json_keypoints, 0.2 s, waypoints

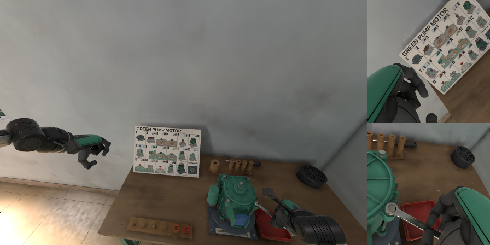R 338 -287 200, 5 18 -98, 77 -63 -8, 0, tips 18 35 105, 19 55 108, 6 44 69, -10 40 61, -21 39 55. L 388 350 371, 0 0 -100, -98 21 0, 15, tips 17 -26 106, 18 -68 108, 6 -44 74, -10 -40 66, -21 -39 59. Base. Camera 89 10 755, 83 9 -55, 11 -99 0
{"right": {"points": [331.9, -309.1, 317.7, 330.5, -280.8, 200.7, 345.8, -293.5, 199.1], "thumb": [17.7, 34.9, 105.5], "index": [19.2, 55.1, 107.8], "middle": [6.2, 44.1, 69.2], "ring": [-10.1, 40.3, 60.8], "little": [-21.2, 39.4, 55.3]}, "left": {"points": [387.2, 350.1, 490.8, 370.7, 353.4, 370.7, 404.6, 346.0, 370.9], "thumb": [17.3, -26.0, 106.3], "index": [17.6, -67.9, 108.0], "middle": [6.4, -43.5, 73.9], "ring": [-9.7, -40.4, 66.3], "little": [-20.9, -39.5, 59.3]}, "base": [0.0, 0.0, 0.000]}

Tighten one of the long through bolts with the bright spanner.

{"right": {"points": [332.8, -308.9, 317.3, 331.2, -280.6, 200.3, 346.7, -293.3, 198.7], "thumb": [17.9, 36.8, 105.1], "index": [19.8, 51.2, 105.7], "middle": [6.2, 44.1, 67.2], "ring": [-9.7, 40.4, 58.7], "little": [-21.0, 40.4, 53.8]}, "left": {"points": [387.5, 349.9, 490.7, 371.0, 353.3, 370.7, 405.0, 345.8, 370.8], "thumb": [17.3, -25.6, 107.1], "middle": [6.1, -43.5, 73.8], "ring": [-9.7, -40.3, 65.9], "little": [-20.6, -39.5, 59.5]}, "base": [0.0, 0.2, 0.000]}
